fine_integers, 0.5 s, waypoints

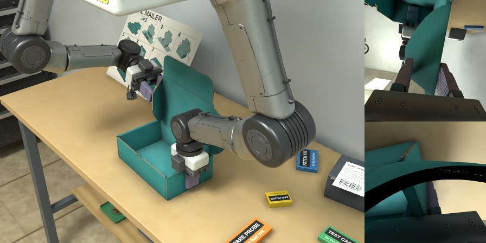R 131 -85 27, 0 -1 -100, -2 -100 1, 9. L 195 137 181, -2 -94 -35, 100 -3 0, 45. Base. Camera -448 -766 773, 53 66 -53, 77 -63 0
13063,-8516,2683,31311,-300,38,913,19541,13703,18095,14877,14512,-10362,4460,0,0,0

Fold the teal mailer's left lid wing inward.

13012,-8733,2082,31227,-326,37,0,20345,11561,18078,14790,14562,-10310,904,2,0,2
